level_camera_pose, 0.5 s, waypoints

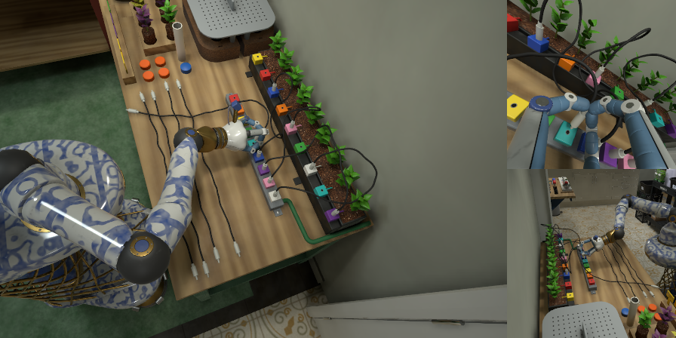R 112 824 503, 84 37 38, 43 -3 -90, 0, tips 0 -12 132, 1 2 132, -8 5 132. Base. Camera 929, 9 90 42, 100 -9 0
R528706376584537538543497410000t500500500i500500500m500500500 B500500500

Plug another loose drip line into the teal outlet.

R527707376585537539543495410000t500510494i486490488m511493491
